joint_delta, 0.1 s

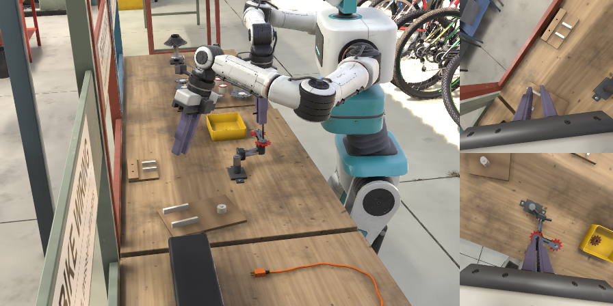R joints 103 -13 -88 83 -78 90 -110, 326 150 154, 0 0 -100, 44 -90 0, 4. L joints 88 63 -76 98 -105 89 0, 545 382 162, 33 10 -94, -50 -83 -26, 20. Torso joints 377. Base. Camera 346 1775 799, 4 -91 -42, -100 -4 -2

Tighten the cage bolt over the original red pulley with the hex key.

R518504483504520481786496 L501500500500500501499500
